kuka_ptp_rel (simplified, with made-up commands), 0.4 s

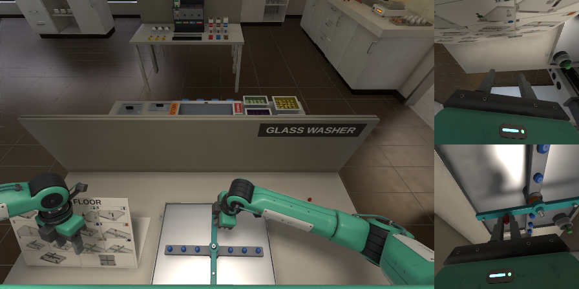R joints 33 27 -72 108 -133 74 -20, 410 4 143, 0 34 -94, -100 -1 0, 14. L joints 70 82 -105 126 76 -81 28, 299 428 240, -33 10 -94, -31 -95 0, 53. Torso joints 917. Base. Head 0 48. Camera 133 2 867, 67 0 -75, 0 -100 0

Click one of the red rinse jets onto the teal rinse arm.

R: PTP_REL {A1 -0.04, A2 -0.87, A3 -0.29, A4 -0.54, A5 -0.48, A6 0.06, A7 0.35}
R: GRIP(0.0)
